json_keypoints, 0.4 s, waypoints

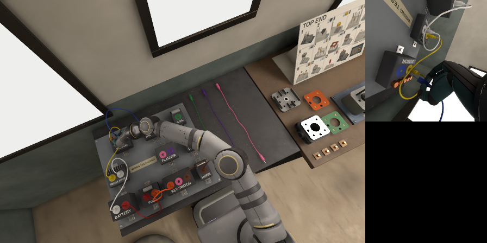R 652 320 114, 74 37 -57, -49 87 -7, 2, tips 15 28 91, 15 48 91, 5 37 54. Base. Camera 282 130 901, 35 -11 -93, -45 -89 -6
{"arm": {"points": [564.0, 275.4, 182.1, 657.7, 310.0, 114.7, 647.1, 329.1, 113.3], "thumb": [15.3, 28.1, 90.6], "index": [15.4, 48.1, 91.4], "middle": [5.5, 37.2, 53.6]}, "base": [0.0, 0.0, 0.000]}

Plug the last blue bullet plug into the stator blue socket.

{"arm": {"points": [552.0, 255.0, 132.6, 653.5, 302.6, 88.7, 643.4, 319.9, 88.8], "thumb": [16.3, 32.9, 89.2], "index": [16.4, 43.8, 89.3], "middle": [5.4, 37.2, 53.7]}, "base": [0.0, 0.1, 0.000]}
